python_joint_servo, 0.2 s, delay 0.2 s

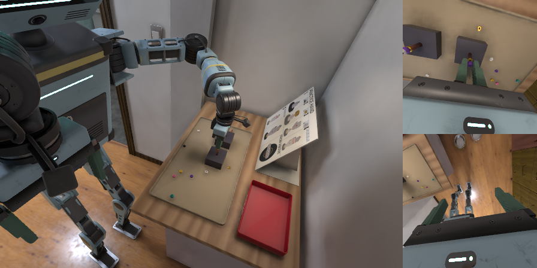R joints 121 42 -74 100 110 -115 64, 416 -221 402, 0 0 -100, 0 -100 0, 110. L joints 110 52 -111 96 94 -74 48, 487 317 112, 0 -1 -100, 10 -100 1, 13. Torso joints 497. Base. Camera 655 -287 710, -29 69 -66, 88 46 9
right.servo_j([2.110, 0.741, -1.284, 1.748, 1.920, -2.006, 1.120])
right.gripper.move(0.110)
left.servo_j([1.924, 0.912, -1.934, 1.675, 1.635, -1.300, 0.837])
left.gripper.move(0.013)
torso.move(0.497)
base.move(0.000, 0.000, 0.000)

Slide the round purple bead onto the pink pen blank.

left.servo_j([1.904, 0.908, -1.936, 1.669, 1.623, -1.282, 0.838])
left.gripper.move(0.010)
